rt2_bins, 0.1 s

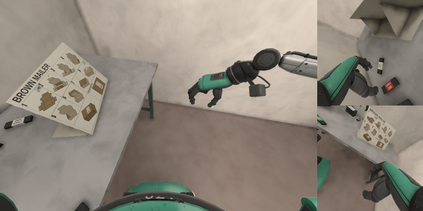R 420 -168 969, 0 0 -100, 34 94 0, 48, tips 15 15 124, 23 78 125, 7 78 125, -10 40 66, -22 39 59. L 313 708 962, 8 33 -94, -96 28 1, 58, tips 15 -10 124, 24 -83 126, 6 -83 125, -10 -40 66, -21 -39 59. Base. Head 0 46. Camera 120 0 1322, 63 0 -78, 0 -100 0

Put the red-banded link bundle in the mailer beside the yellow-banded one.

0 128 128 128 128 128 128 126 128 128 128 128 128 128 128 128 128 128 128 128 128 128 128 125 140 110 129 128 130 101 128 128 128 128 128 128 128 128 128 128 128 128 128 128 128 128 128 128 128 128
